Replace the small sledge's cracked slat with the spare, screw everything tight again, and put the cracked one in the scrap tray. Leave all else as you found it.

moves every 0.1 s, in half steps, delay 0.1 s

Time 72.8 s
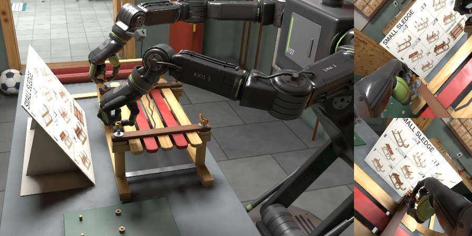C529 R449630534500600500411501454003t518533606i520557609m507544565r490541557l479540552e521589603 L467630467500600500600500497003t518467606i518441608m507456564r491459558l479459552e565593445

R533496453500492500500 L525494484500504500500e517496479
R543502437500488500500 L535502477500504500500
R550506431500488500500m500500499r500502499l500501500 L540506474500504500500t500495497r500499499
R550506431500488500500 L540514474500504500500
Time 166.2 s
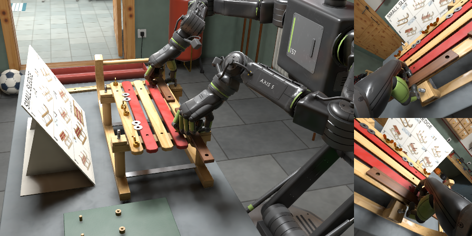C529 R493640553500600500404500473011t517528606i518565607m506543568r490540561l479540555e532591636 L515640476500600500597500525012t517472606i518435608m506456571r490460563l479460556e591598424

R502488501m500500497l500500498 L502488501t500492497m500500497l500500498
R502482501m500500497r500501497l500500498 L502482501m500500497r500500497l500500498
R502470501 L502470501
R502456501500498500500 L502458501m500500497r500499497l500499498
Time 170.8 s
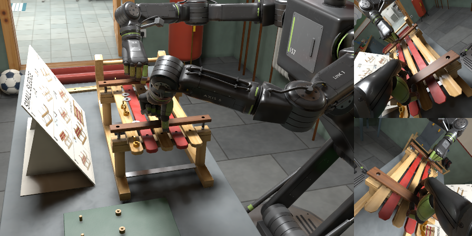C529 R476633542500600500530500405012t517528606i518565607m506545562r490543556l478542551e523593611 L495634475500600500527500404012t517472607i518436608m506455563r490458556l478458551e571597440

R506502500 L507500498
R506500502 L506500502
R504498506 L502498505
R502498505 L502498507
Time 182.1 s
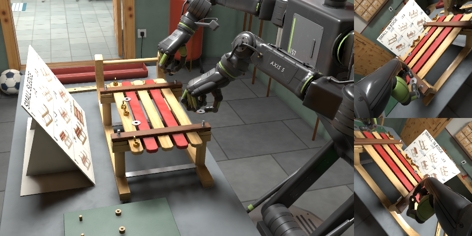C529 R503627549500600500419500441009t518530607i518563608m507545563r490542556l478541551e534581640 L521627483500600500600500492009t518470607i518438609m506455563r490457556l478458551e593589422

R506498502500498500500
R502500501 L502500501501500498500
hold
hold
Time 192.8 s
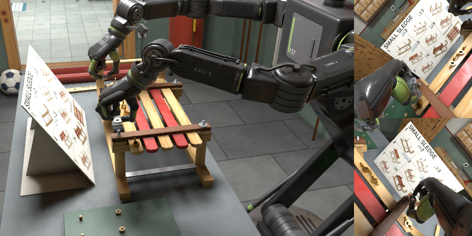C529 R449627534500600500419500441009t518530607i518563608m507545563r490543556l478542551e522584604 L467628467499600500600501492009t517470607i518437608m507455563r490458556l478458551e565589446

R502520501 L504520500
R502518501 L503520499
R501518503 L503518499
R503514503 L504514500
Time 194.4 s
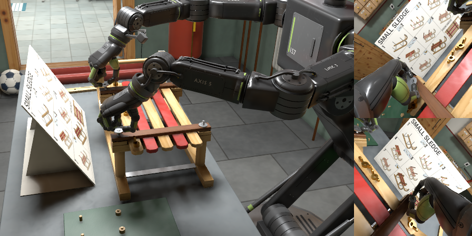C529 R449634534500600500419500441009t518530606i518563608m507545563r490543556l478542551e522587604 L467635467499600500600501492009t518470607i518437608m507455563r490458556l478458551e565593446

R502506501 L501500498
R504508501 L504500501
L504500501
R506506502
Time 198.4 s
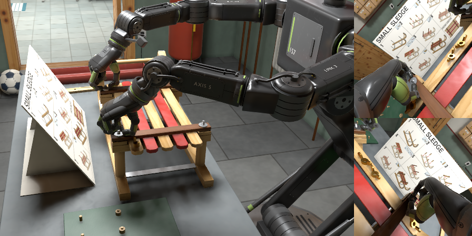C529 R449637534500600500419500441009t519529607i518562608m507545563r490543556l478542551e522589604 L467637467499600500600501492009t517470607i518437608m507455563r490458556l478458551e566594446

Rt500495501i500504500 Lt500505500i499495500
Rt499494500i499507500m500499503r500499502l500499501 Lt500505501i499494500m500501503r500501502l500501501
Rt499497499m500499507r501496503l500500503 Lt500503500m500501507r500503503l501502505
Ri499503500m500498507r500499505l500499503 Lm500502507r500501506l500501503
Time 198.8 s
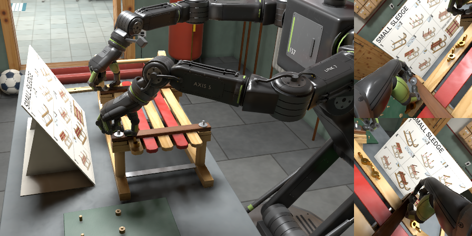C529 R449637534500600500419500441017t518524607i518568608m507544566r490541558l478541552e522589604 L467638467499600500600501492016t517475607i517432608m507456566r490459558l478459553e566594446

Rm500500506r500499503l501497504 Lm500500506r500500504l500502505
R502490501m500500504r500501505l501498505 L504486501m500500504r500500503l500501504
R502476501m500500503l500500503 L504468501m500500503r500500502
R504464501r500501503l500501503 L502454507r500500502
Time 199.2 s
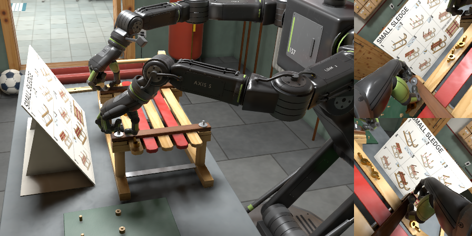C529 R449636534500600500419500441017t518524607i517569608m507543573r490541563l478539557e522589604 L467636467500600500600500492017t517475607i517431608m507457573r490460562l478461558e566594445

R505460504r500500502l501500502e499478497 L502452516r500500502l501500501e490470509
R506462511l501500501e500478504 L506464534r500500502e489474511
R511472521r500499501e502486516 L506480558r500500502l501500501e487490523
R513484533r500499501 L506494573e479500526
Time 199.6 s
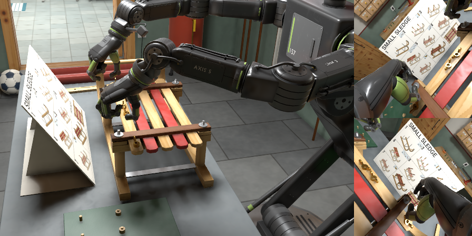C529 R450628536500600500419500441017t518524607i517569608m507543574r490541565l479539559e522584605 L468628472499600500600501492016t517475607i517431608m507457574r490460565l479461559e565588446

R514496542500502500500e507496539 L505502581e480498529
R520506544e508500541 L508510574499500497500
R515494538e506502534 L506496564
R514504531e505506526 L506504552
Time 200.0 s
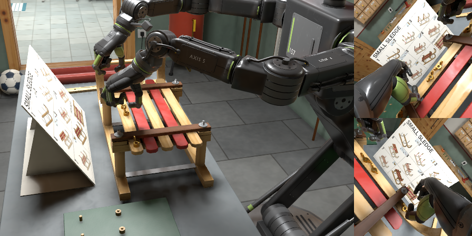C529 R453628546500600500419500442017t518524607i517569608m507543574r490540566l479540559e524584617 L468628490500600500600500492016t517475607i517431608m507457574r490460566l479461559e561587453

R510504523 L505504538
R508500514 L505500521
L503498508
hold
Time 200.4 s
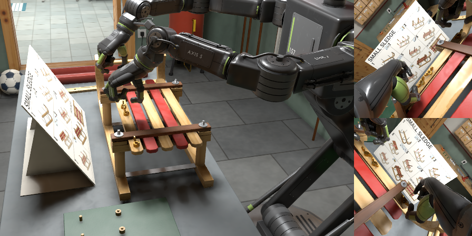C529 R454629549500600500419500441017t518524607i517569608m507543574r490540566l479540559e525584620 L469629496500600500600500492016t517475607i517431608m507457574r490460566l479461559e559588455

R503498499
hold
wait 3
R507512494 L504512506
R510528491 L504528512
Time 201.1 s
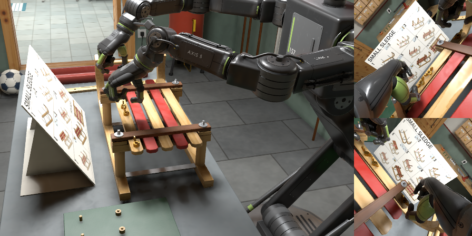C529 R454629549500600500419500441017t518524607i517569608m507543574r490540566l479540559e525584620 L469629496500600500600500492016t517475607i517431608m507457574r490460566l479461559e559588455

R509538493 L502538511
R506538496 L502536507
R505532498 L504532501
R505522498 L504524500
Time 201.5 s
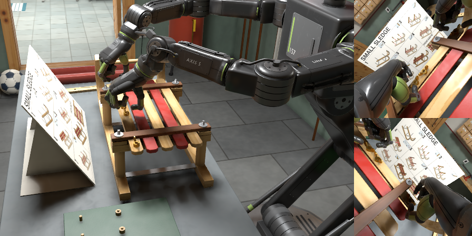C529 R455638548500600500419500442017t518524607i517569608m507543574r490540566l479540559e525589620 L469638499500600500600500492016t517475607i517431608m507457574r490460566l479461559e559593457

R503510499 L503512499
hold
R503498499
hold
hold
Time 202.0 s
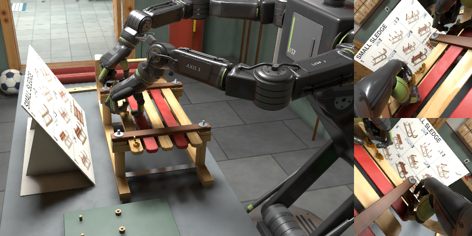C529 R455640548500600500419500441017t518524607i517569608m507543574r490540566l479540559e525590620 L468640498500600500600500492016t517475607i517431608m507457574r490460566l479461559e559594457

hold
L504498500
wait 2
Rt500505500i500495500 Lt500495500i500505500
R503496499
Ri500498500 Li501505500
Rt500502500i500501500 Lt500498500i500505500
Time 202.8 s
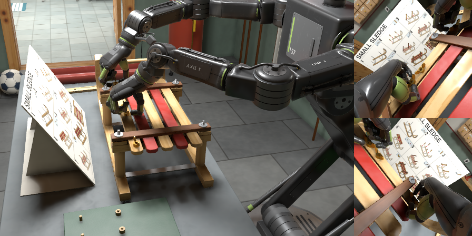C529 R455640547500600500419500441011t518528607i517566608m507543574r490540566l479540559e525590620 L469640499500600500600500492010t517471607i517435608m507457574r490460566l479461559e559594457

Rt500502500 Li500505500
Rt500502500 Lt500498500i500505500
Rt500503500 L503498499t501497500i501505500
Lt501496500i501505500
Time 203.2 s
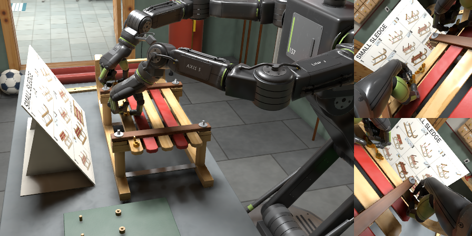C529 R455640548500600500419500441009t518531607i517567608m507543574r490540566l479540559e525590620 L469640499500600500600500492005t517469607i518441608m507457574r490460566l479461559e559594457

Rt500502500 Lt500499499i500502499
Rt500502500 Lt500497497i500503497m500500498r500500498l500500498
Lt500494496i501506496m500500497r500500497
Lm500500497r500500497l500500497
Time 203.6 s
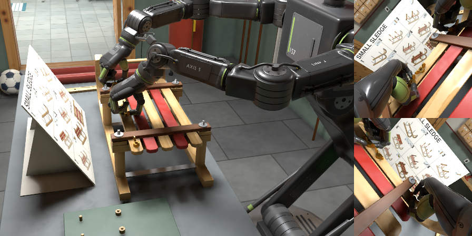C529 R455640548500600500419500441007t518533607i517567608m507543574r490540566l479540559e525590620 L469640498500600500600500492004t518468607i518442608m507457573r490460565l479461559e559594457

Rt500498499i500498499 Lt500493497i501508497m500500497r500500497
Rt500500498i501495498m500500499r500500498l500500499 Lm500500497r500500497l501499498
Rt500501500i501495500m500500501r499500500l500499500 Lm500500497r500500497l501499498
Rt500502500i500501500r500500501 Lm500500497r500500497l500499498
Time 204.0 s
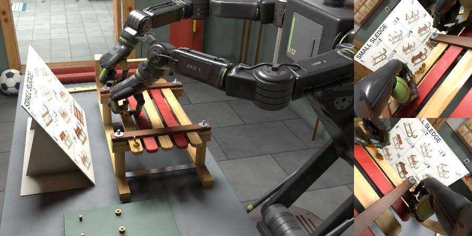C529 R455640548500600500419500441007t518533606i517566608m507543573r490540566l479540559e525590620 L469640498500600500600500492003t517467607i518442608m507457569r490460561l479460556e559594457

Rt500502501i500501500r500500501l500500501
Li502508496m500500497r500499498l500500498
hold
Rt500501500 Lm500499498r500499498l500499498
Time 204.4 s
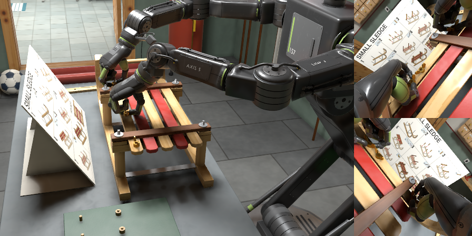C529 R455640547500600500419500441005t518535607i518566608m507543574r490540566l479539560e525590620 L469640498500600500600500492003t517467607i518442608m507457566r490460558l479459553e559594457

Rt500498499i500498499
Rt500501498i500496498m500500498r500500498l500500498
Rt500504497i501493497m500500497r500500497l501500497 Lm500499499r499499499l500500499
Ri501494498m500500497r500500497
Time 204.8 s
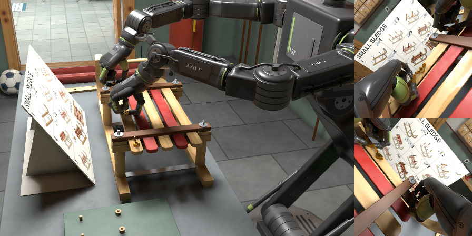C529 R455640548500600500419500441004t518535606i518565607m507543574r490540566l478539559e525590620 L469640498500600500600500492004t517467607i519442608m507456564r490459557l478458552e559594457

Ri500496499m500500497r500500497l501501497
R503494499m500500497r500500497 L503494499
R503488499m500500497r500500497l500500498 L503490499
R503480499t501504498i501496499m500500497r500500497l500500498 L503482499
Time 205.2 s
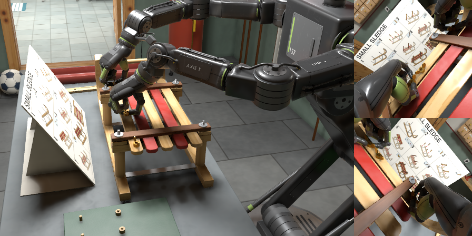C529 R455640548500600500419500442002t517536605i518562607m507543569r490540561l479540555e525589620 L469640498500600500600500492004t517467607i519442608m507455563r490458556l478458551e559593457

R504474500t501505498m500500497l500500498 L503474499
R504466500m500500497r500501497l500501498 L503464499
R506460500i501495498m500500497l500501498e499478497 L507456498e496494505
R515460499m500501498 L521460495e505482487
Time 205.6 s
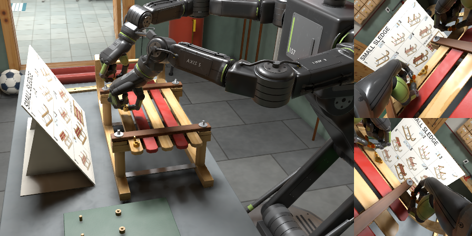C529 R455635548500600500419500441002t517536605i518562607m507543566r490540558l479540553e525588620 L469635498500600500600500492004t517467607i519442608m507455563r490458556l478458551e559591456

R530468499i500495498m500501498r499501499l500501499 L539472487e517480466
R554482499m500501499 L562482479t502494497r500499500e528492449
R573488500 L580490475e541500437
R587498503t501506497m500501499r500502499 L592498471e552504430
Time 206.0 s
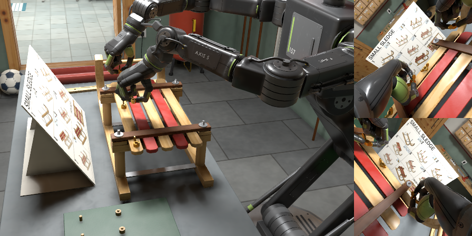C529 R462628548500600500419500441002t517536605i518562607m507544563r490541557l478542551e526584625 L476629496500600500600500492004t517467607i519442608m507455563r490458556l478458551e563588449

R589494502 L597498471e555504435
R591500503 L597502471e557506440
R590498500 L594498472e560498444
R585500502 L592500473
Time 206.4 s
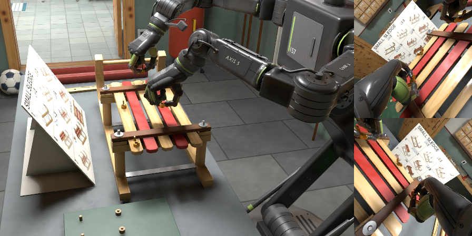C529 R484629549500600500419500441003t517536605i518562607m507545562r490543556l478542551e532583636 L499629489499600500600501492004t518467607i519442608m507455563r490457556l478458551e579589431

R577496501 L585498474
R564496501e510492519 L572498478
R553500501 L561500480
R542500501 L546500486
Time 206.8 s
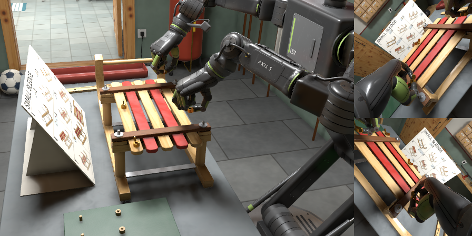C529 R499628550500600500419500441003t517536605i518562607m507545562r490543556l478542551e534582640 L517629484499600500600501492004t518467607i519442608m507455563r490457556l478458551e592589422

R532500501 L535500492
R519498501498500499500 L519498496
L507498498
hold
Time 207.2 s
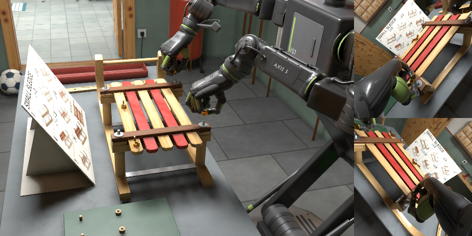C529 R505629550500600500419500441003t517536605i518562607m507545562r490543556l478542551e534582641 L523629482500600500600500492004t518467607i519442608m507455563r490457556l478458551e595589421

hold
hold
R502496501
hold
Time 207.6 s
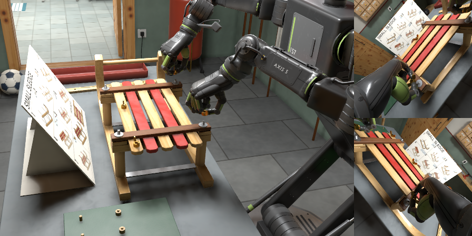C529 R505629550501600500419500441003t517536605i518562607m507545562r490543556l478542551e534582641 L523629482500600500600500492004t518467607i519442608m507455563r490457556l478458551e595589421

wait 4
R501500503
hold
R502498501
hold
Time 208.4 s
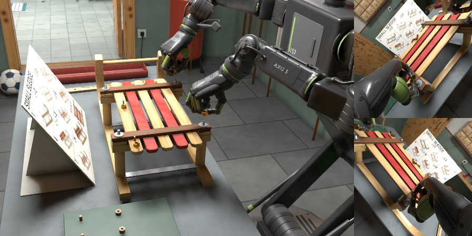C529 R505629550501600500419500441003t517536605i518562607m507545562r490543556l478542551e535582641 L523629482500600500600500492004t518467607i519442608m507455563r490457556l478458551e595589421

hold
R504506501 L501506503
R506514502 L501514503
R507516503 L499516502
R506516502 L499516502
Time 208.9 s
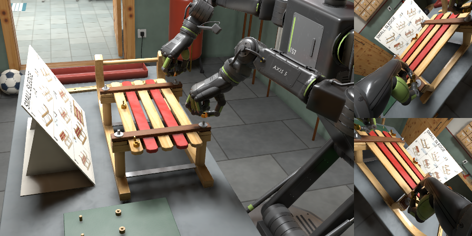C529 R505631550501600500419500441003t517536605i518562607m507545562r490543556l478542551e535584642 L522632483500600500600500492004t518467607i519442608m507455563r490457556l478458551e595590421

R504514501 L501514503
R504510501 L501510503
R502506501 L500506500
R498504499 L498502499
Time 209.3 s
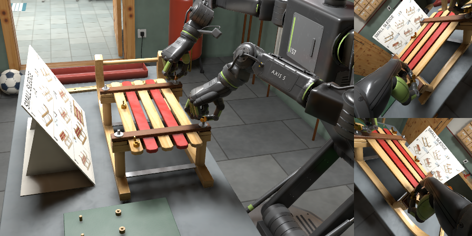C529 R506634550501600500419500441003t517536605i518562607m507545562r490543556l478542551e535585642 L522634483500600500600500492004t518467607i519442608m507455563r490457556l478458551e595592421

R501502496 L501502496
L503502497
R507502498 L507502498
R508502501 L508502501
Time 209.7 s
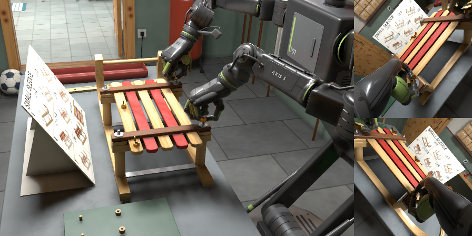C529 R505634550500600499419500441002t517536605i518562607m507545562r490543556l478542551e535585641 L522634483500600500600500492004t518467607i519442608m507455563r490457556l478458551e595592421

R507502505t502505499 L505502504
R502502507 L502498505
R500502506 L500498506
R497502503 L496498505
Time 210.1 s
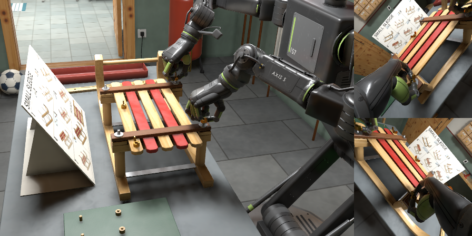C529 R506634550500600499419500441002t518536606i518562607m507545562r490543556l478542551e535585642 L523635483500600500600500492004t518467607i519442608m507455563r490457556l478458551e595592421

L497500501
R498504499 L496500499
L498500499
R502504501 L502498501
